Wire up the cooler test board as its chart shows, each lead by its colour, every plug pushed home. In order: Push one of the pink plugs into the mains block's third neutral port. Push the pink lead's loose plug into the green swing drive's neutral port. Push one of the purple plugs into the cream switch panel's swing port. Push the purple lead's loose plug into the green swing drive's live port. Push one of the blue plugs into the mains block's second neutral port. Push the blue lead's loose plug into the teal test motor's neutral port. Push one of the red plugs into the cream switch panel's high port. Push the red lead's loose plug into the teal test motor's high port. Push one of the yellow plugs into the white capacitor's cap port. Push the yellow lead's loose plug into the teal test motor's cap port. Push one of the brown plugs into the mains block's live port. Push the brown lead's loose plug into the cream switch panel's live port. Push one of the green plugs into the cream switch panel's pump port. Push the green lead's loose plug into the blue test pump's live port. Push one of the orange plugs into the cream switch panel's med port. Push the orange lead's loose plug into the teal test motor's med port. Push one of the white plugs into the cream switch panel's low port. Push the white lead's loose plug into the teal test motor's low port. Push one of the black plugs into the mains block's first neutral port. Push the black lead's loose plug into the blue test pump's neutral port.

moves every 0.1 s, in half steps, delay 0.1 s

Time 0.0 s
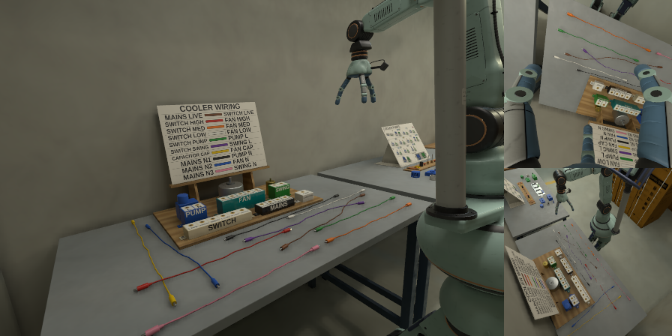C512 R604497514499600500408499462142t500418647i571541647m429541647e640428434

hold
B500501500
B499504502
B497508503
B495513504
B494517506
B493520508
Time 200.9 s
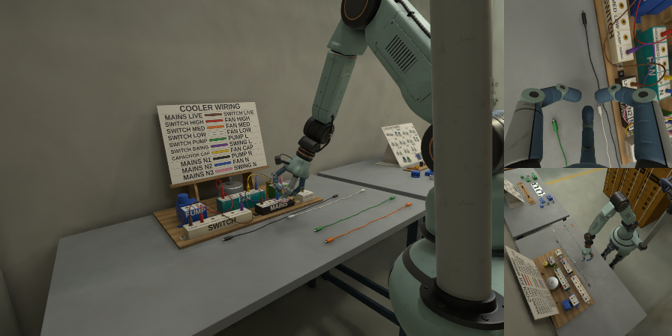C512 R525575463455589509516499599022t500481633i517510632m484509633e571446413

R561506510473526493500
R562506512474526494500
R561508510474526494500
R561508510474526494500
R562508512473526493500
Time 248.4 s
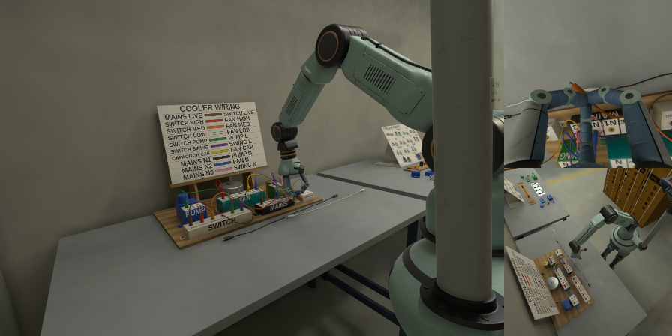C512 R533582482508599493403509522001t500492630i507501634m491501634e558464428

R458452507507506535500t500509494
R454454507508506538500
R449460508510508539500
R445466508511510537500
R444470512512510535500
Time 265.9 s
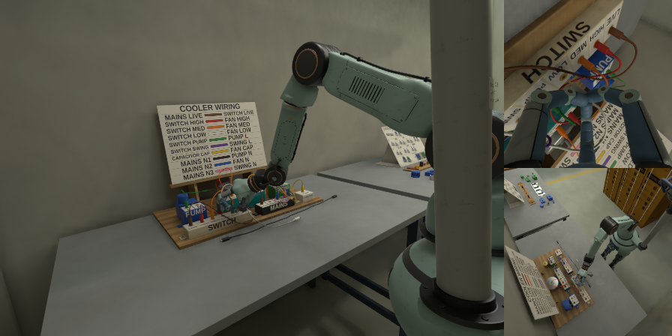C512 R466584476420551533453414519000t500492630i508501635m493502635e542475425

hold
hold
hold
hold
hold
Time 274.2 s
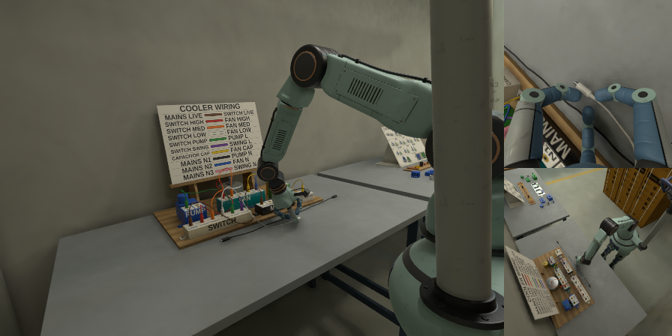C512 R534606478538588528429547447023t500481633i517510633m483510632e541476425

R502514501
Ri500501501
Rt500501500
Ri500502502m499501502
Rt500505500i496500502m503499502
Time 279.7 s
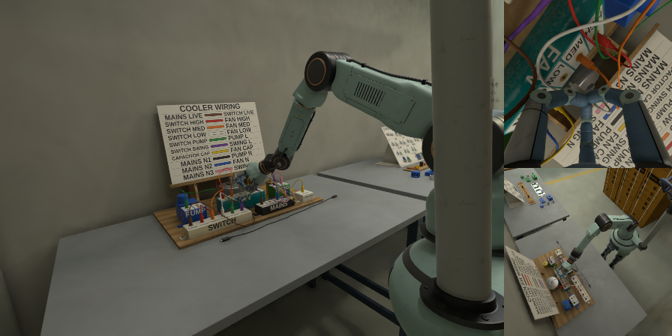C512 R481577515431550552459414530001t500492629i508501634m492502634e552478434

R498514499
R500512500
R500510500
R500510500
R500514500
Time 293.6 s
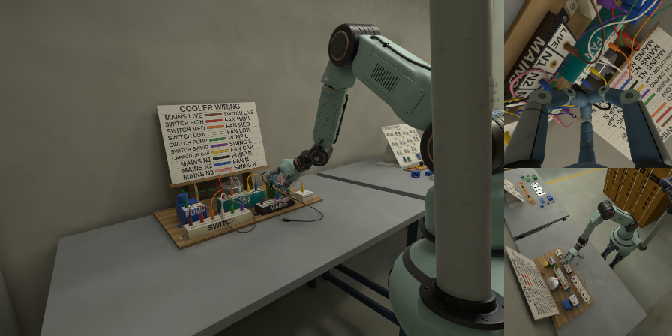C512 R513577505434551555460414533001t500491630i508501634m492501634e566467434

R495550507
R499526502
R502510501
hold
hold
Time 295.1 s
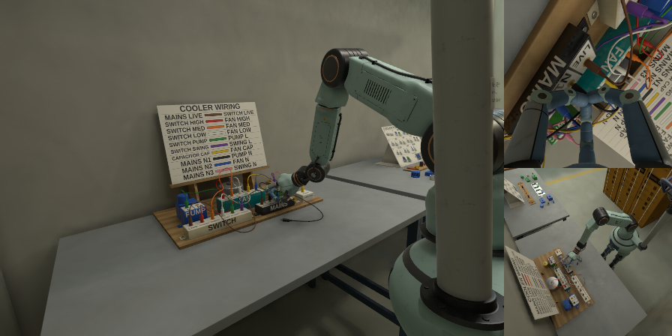C512 R513588506434552555461414534001t500492630i508501634m492502634e564476439

R499522502m522491481
R500524500499500497500
R499520502m522490481
R500520500
R500520500
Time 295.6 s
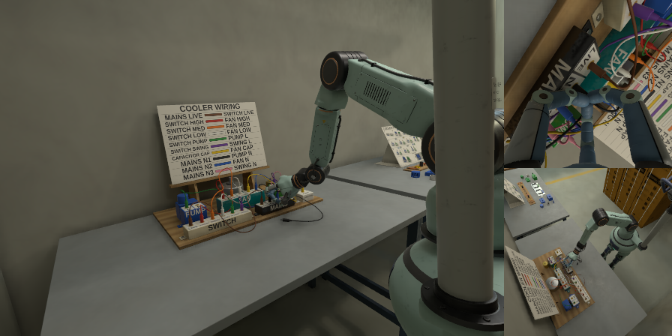C512 R513590506434552555461414534000t500493630i508503635m492503634e564477440

Rt500508494
R499514502496500498500
R499510502i477488480
R499504502
R499502502t500508493
R499502502
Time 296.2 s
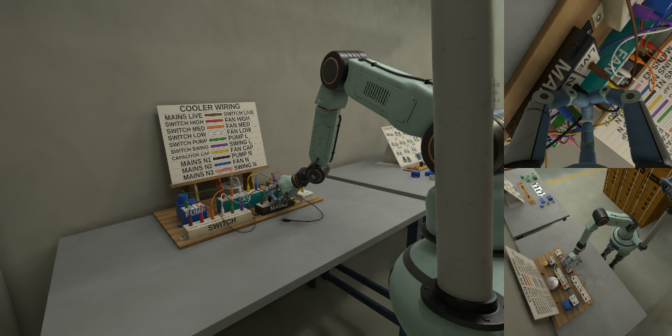C512 R513590506434553554460415535000t500493630i508503635m492503635e564477439

hold
R500502500
hold
Rt500509493
Rt500504496i484493486m515494486
Rt500495500i497501494m502501494
Rt500489502i507507498m493507498
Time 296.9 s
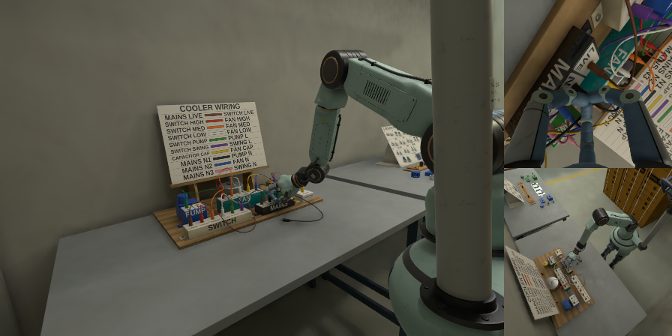C512 R513590506434553554460415535001t500492630i508502634m492502634e564477439

Rt500488504i509508499m491508499
Rt500488504i509508500m491507500
Rt500489503i504503500m493505500
Rt500490503m495503500
R503506499t500490504m497502501
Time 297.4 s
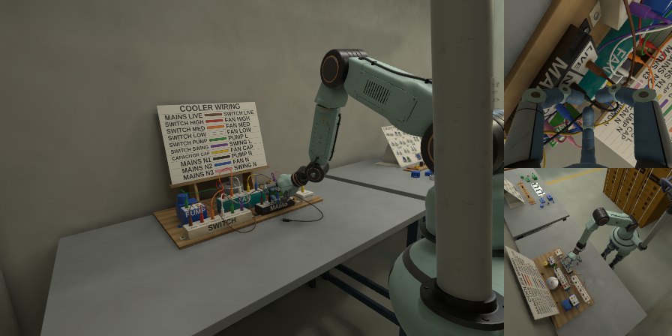C512 R513589506435553554460415535022t500484630i517510632m482511632e564476439

R507498492t500489505
R516486487m500500501
R529470477t500491503m502498500
R538456470t500499500m503498500
R538454470494506504500t500506498
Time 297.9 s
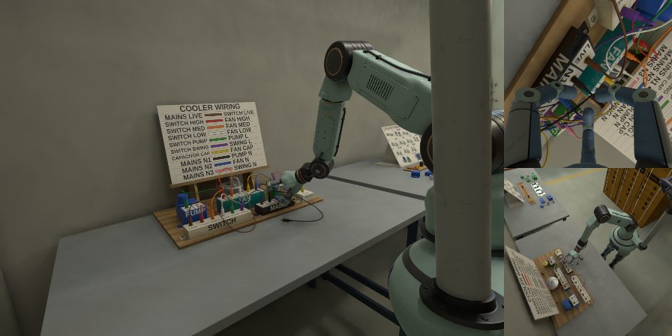C512 R517584502435553554460415535029t500473635i517510632m481511633e566471437

R529460475485514509500t500507498
R519472484478518511500m501499500
R511484489474520511500
R507490492473522513500
R507494492473522513500
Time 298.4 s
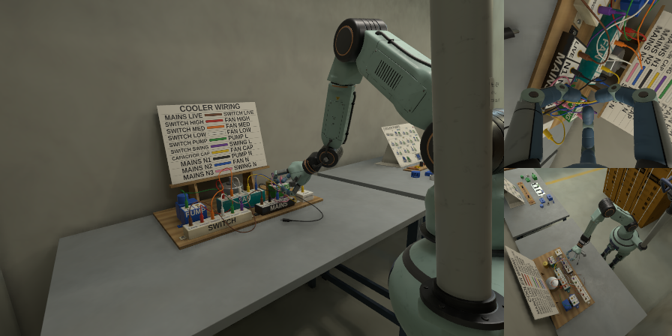C512 R524576497438557554474420555023t500480633i517510632m483510633e571460430

R507496492474522511500
R507498492474524511500
R508500490474524511500
R506502490474522511500
R506506490474522511500
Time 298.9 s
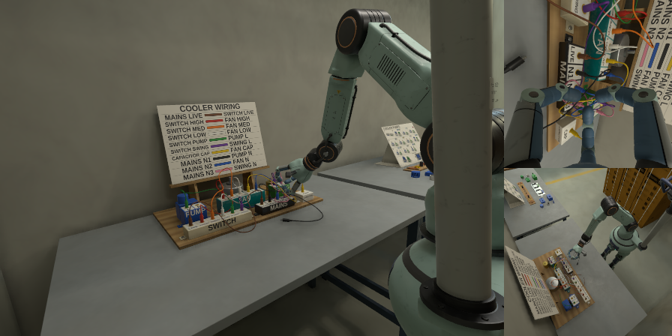C512 R526575494444564553498435576023t500480633i517510632m484510633e571457427

R506506491474524511500
R506506491474524511500
R506508491475522509500
R506508491475524509500
R506508491474524511500
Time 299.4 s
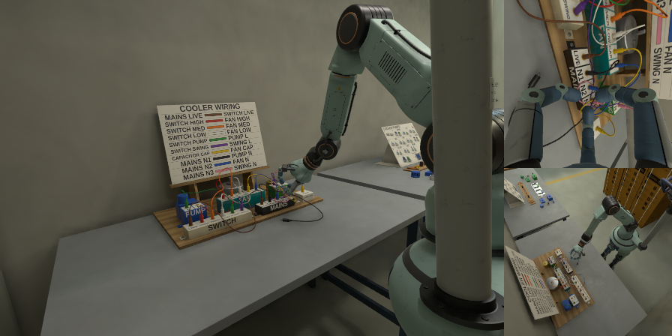C512 R528577492448570549523456587023t500480633i517510632m484510633e571455425

R504508491474524511500
R505508493475524509500
R505508493475524509500
R506510491473524508500
R504510491473526508500
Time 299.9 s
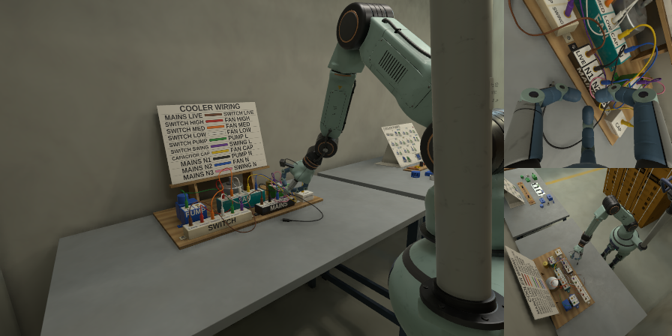C512 R529580489452577543547481586023t500480633i517510632m484510633e571454424

R503510493475526509500
R505510493475524509500
R505510493475524507500
R506510491475526507500
R504510491473526508500
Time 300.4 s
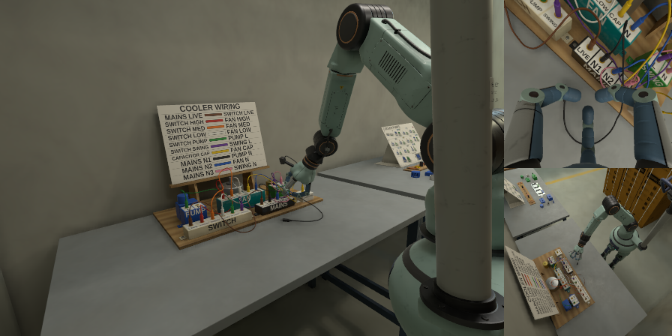C512 R531583487456583535569507572023t500480633i517510632m484510633e571455424

R503510493474526507500
R505510493475526507500
R505510493475526507500
R506510491475526507500
R504510491475526507500
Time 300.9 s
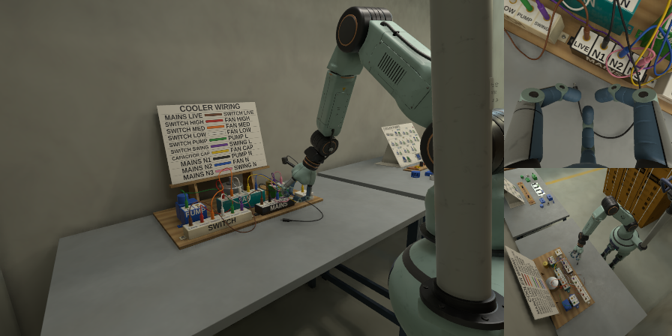C512 R532585485457586526583527548023t500480633i517510632m484510633e571456426

R503510493475528507500
R505512493475528507500
R505512493475528507500
R505510493475528507500
R505510493476528505500
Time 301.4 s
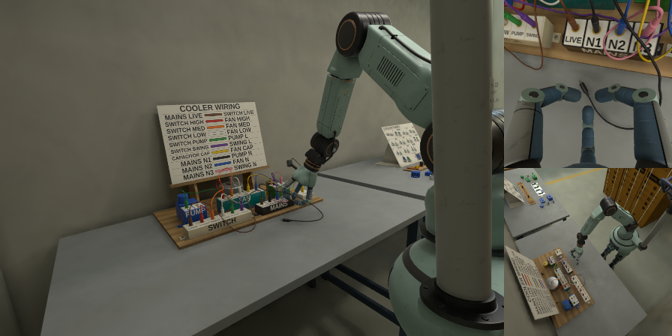C512 R533588482456588518590541517023t500480633i517510632m484510633e572458428

R505510493476528505500
R504512491477526508500
R506512491480524507500
R506512491483522504500
R507516488488516504500
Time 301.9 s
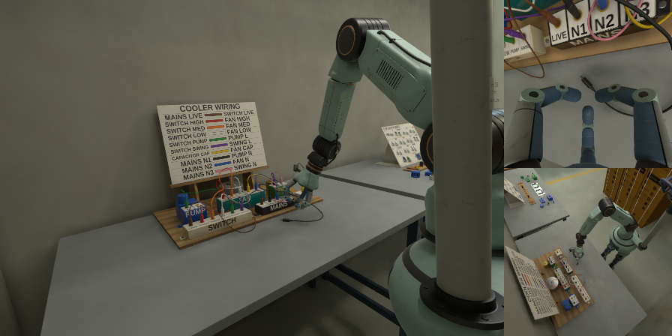C512 R534591480455588511588546489023t500480633i517510632m484510633e572460430

R508520486492510503500
R506514490
R502506496
hold
hold
R490516504500504500500
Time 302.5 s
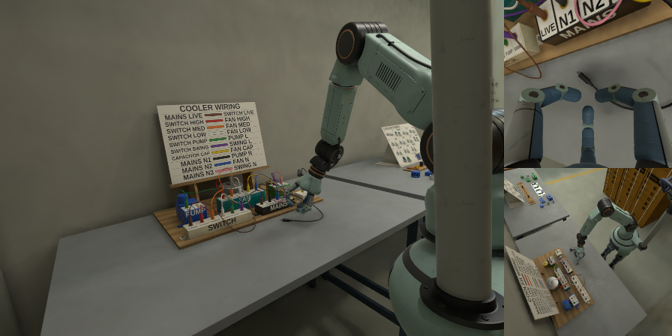C512 R535595478454588510586547481023t500480633i517510632m484510633e573462432

R478536506500508500500
R473548508500508500500
R473550508500508500500
R483542504
R493530501
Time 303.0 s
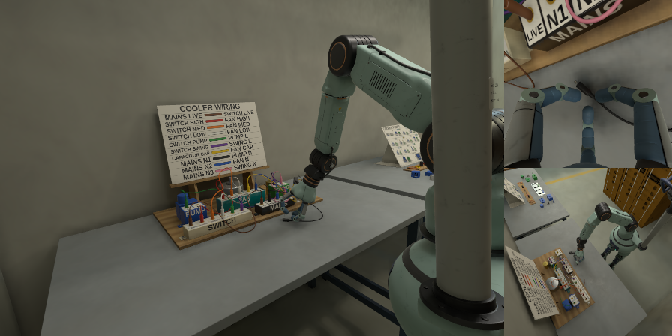C512 R530605480455588512585547475023t500480633i517510632m484509633e567471437

R499514502
R500508500
Rt500501500i501501502
Rm499503501
Rt500505500i497499502m504500501
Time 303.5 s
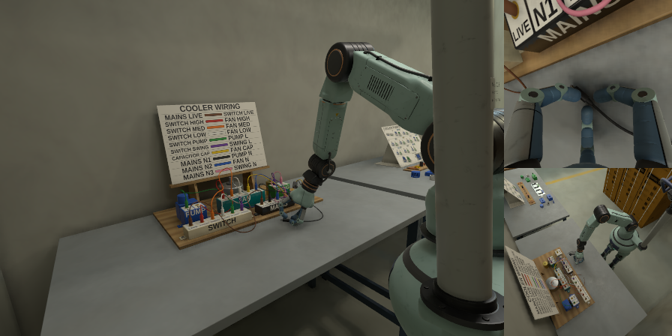C512 R530607480455588513585547475021t500480633i516508631m484508631e567472438

R498508499500500500500
Rt500505500i496499501m504499501
R500508500i496498500m504498500
Rt500504500i496498500m504498500
Rt500504500i496498500m500500501
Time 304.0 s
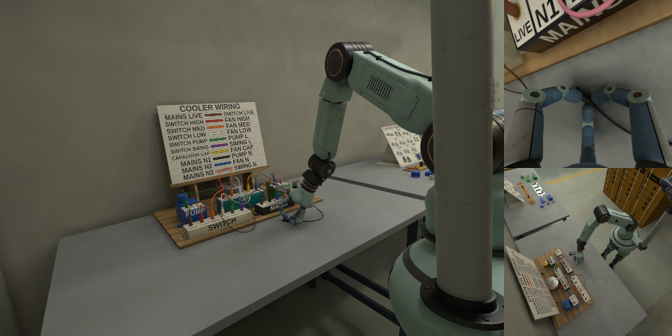C512 R529607480455588513585547475014t500482632i512507632m488507632e567472438

Rt500499500i496498500m499501500
Ri496498500
Ri496498500
Rt500503499i497498497m504499498
Rt500509496i491495491m510495493
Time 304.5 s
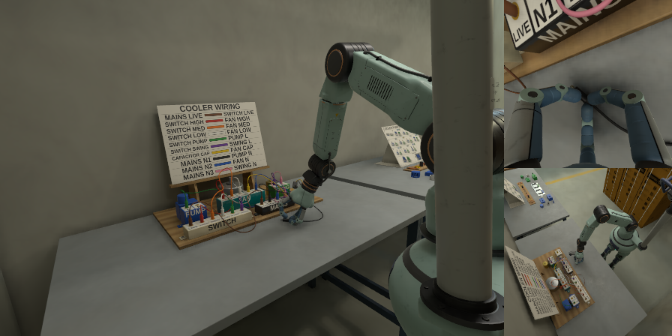C512 R529607480455588513585547475011t500480632i507504633m488505632e567472438

Rt500513493i485492486m516492488
R500502500t500513494i483491485m517492487
R501488498
R505470498503496499500t500506499i483493486m517493488
R508456497510490497500t500506498m517493487
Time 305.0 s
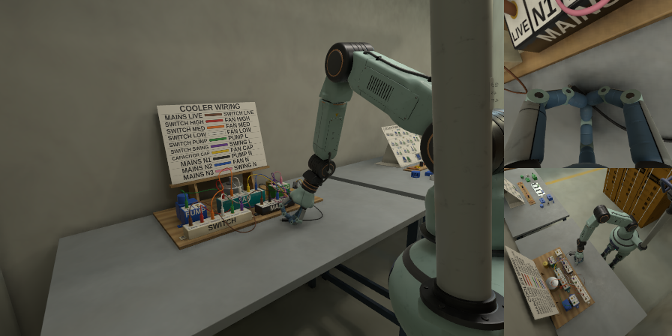C512 R530606480455588513585547476002t500490627i507501632m490503631e568470436

R510450496514484497500t500507498i482492485m518493487
R508450497519476497500t500507497i481492484m518493486
R506454496522472494500t500507496
R502454496524472495500t500508496i480491483m519492485
R498454495524472495500
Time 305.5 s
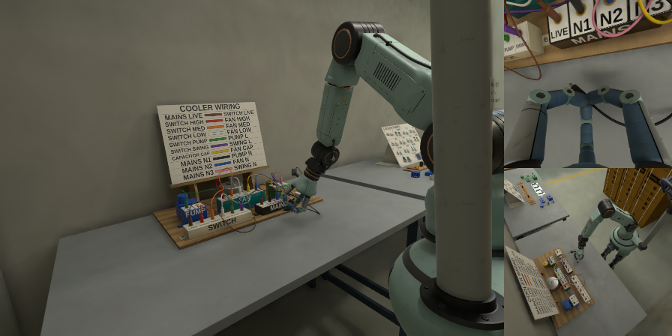C512 R532592479455588519589545501001t500491629i507501633m491502633e570459428

R493458495524474495500t500508495m519492484
R487460495524474495500t500509495i479491482
R480460496524472495500m520492483
R476464495524472495500
R470466494524472495500t500509494i479490481
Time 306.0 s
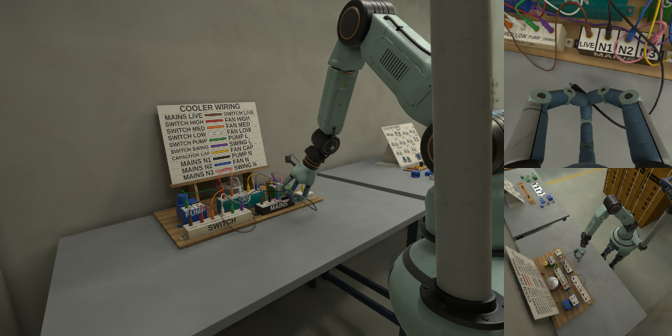C512 R529582478454585526587538531001t500491630i507501634m491502633e571452422

R465470495524472495500
R464474494524474495500
R461478495524474495500
R461482495524474495500
R458482496526474495500
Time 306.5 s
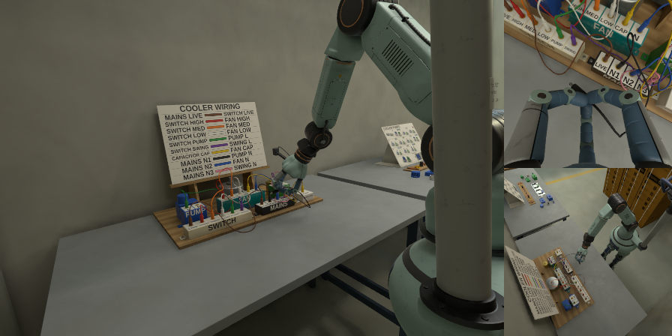C512 R520574476452581532577522560001t500491630i507501634m491502634e568448415

R458482496526472495500
R459484494524472495500
R459484494526474495500
R458482496526474495500
R458482496526474493500
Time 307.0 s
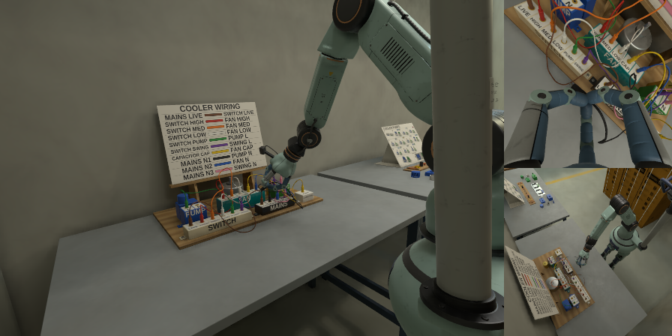C512 R507569475446575538557500582001t500491630i507501634m491502634e564447412

R459484494526474495500
R459486494524474495500
R460486497525474493500
R460486499526474493500
R457488500526474495500
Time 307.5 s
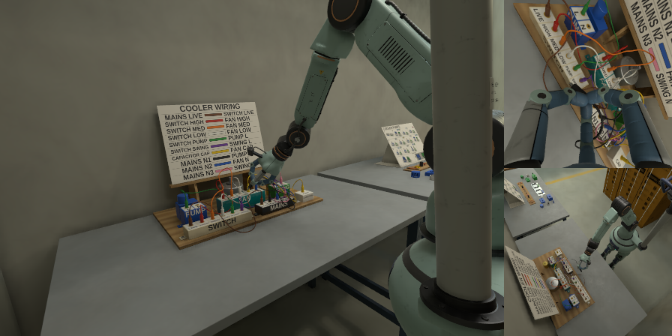C512 R496565474442570540536478591001t500491630i507501634m491502634e561447410

R456490502526474495500
R455492504524474495500
R457492506525474493500
R457494506526474493500
R457496506526474495500
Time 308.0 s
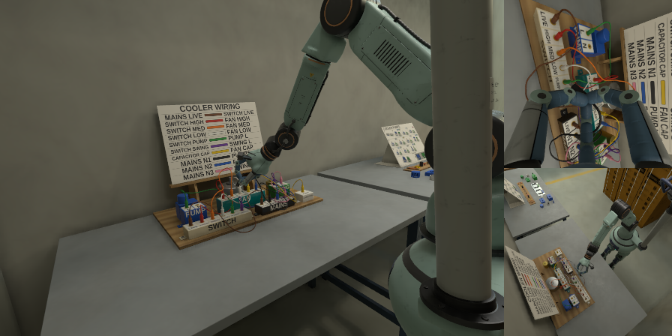C512 R484562475435565540511456589001t500491630i507501634m491502634e556450411

R456498508526474495500
R457500511526474495500
R459502511526476493500
R458502513526476493500
R457502515526474495500
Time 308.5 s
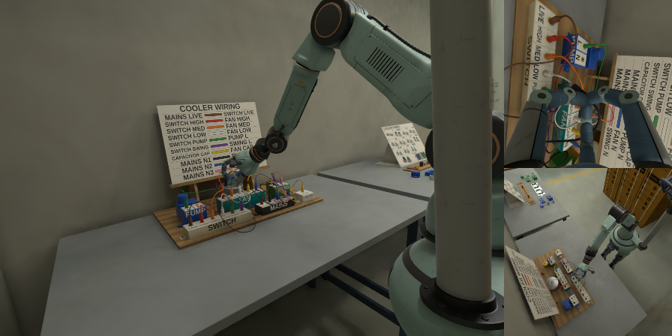C512 R471562478429558539485434573001t500491630i507501634m491502634e550456414

R457502515526474495500
R459504516526476493500
R460504514526476493500
R458504513526476493500
R457504515526474495500
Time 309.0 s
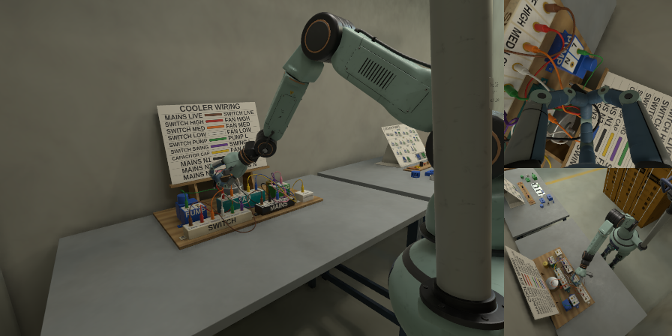C512 R460562482424554535467421552001t500491630i507501634m491502634e546462418

R457506515526474495500
R452510517528476494500
R448518518526478495500
R448536518517486496500
R452550517507494499500
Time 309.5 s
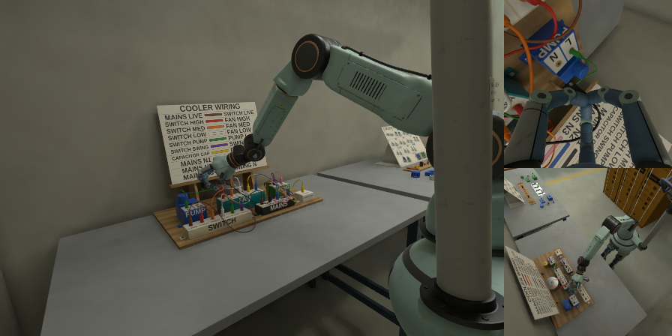C512 R445566487419551528453414519001t500491630i507501634m491502634e539476423

R472550510502498501500
R490544503
R500524500
hold
hold
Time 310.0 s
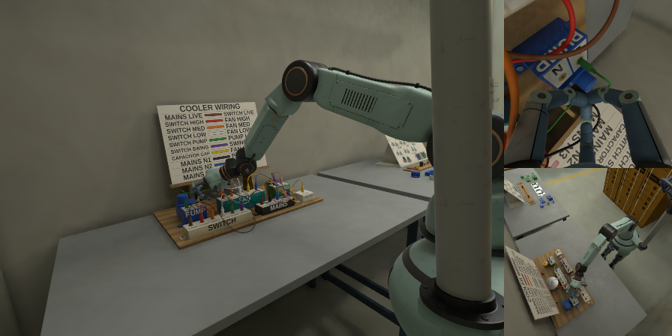C512 R440576488418551528452414517001t500491630i507501634m491502634e535485426

hold
hold
hold
R502504501498500499500
R502510501496500500500
R501514503495500502500
